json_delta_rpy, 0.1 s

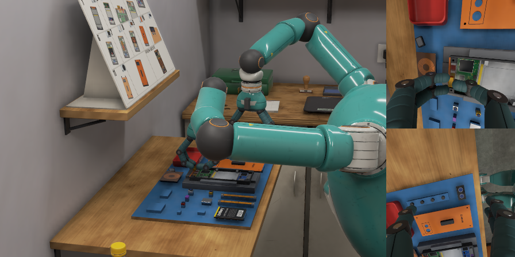R 386 -145 981, 0 0 -100, -99 17 0, 126, tips 0 -75 146, 12 74 147, -12 74 147. L 511 60 950, 24 0 -97, -97 -1 -24, 3, tips 0 11 129, 12 -9 131, -12 -9 131. Base. Camera 89 1681 1602, 24 -92 -30, -97 -25 -2

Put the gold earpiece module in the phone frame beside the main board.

{"left": {"position": {"x": -0.3, "y": 0.7, "z": -1.0}, "grip": 0.00}}
